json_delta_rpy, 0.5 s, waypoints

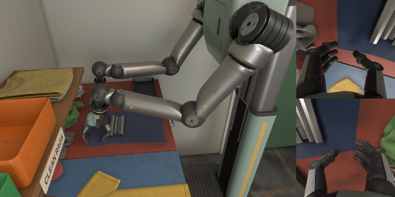R 641 -130 841, 12 0 -99, 99 -1 12, 39, tips 0 -28 144, 23 28 147, 0 29 146, -23 29 146. L 640 90 844, 24 0 -97, -97 -8 -23, 39, tips 0 28 144, 23 -28 147, 0 -28 147, -23 -28 147. Base. Camera 444 830 1511, -5 -84 -54, -100 7 -3

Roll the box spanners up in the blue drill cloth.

{"right": {"position": {"x": 2.2, "y": -1.4, "z": -1.3}, "rotation": {"roll": -0.1, "pitch": 0.2, "yaw": 0.0}, "grip": 0.32, "thumb": {"thumb_x": 0.0, "thumb_y": -2.0, "thumb_z": 0.0}, "index": {"index_x": 0.0, "index_y": -0.5, "index_z": 0.1}, "middle": {"middle_x": 0.0, "middle_y": -1.1, "middle_z": 0.1}, "ring": {"ring_x": 0.0, "ring_y": -1.1, "ring_z": 0.1}}, "left": {"position": {"x": 5.4, "y": -6.1, "z": -4.2}, "rotation": {"roll": -0.1, "pitch": 0.5, "yaw": -0.5}, "thumb": {"thumb_x": 0.0, "thumb_y": 0.9, "thumb_z": 0.3}, "index": {"index_x": 0.0, "index_y": -0.2, "index_z": 0.6}, "middle": {"middle_x": 0.0, "middle_y": -0.2, "middle_z": 0.6}, "ring": {"ring_x": 0.0, "ring_y": -0.2, "ring_z": 0.6}}, "base": {"forward": 0.1, "left": 0.0, "turn_left": 0.0}}
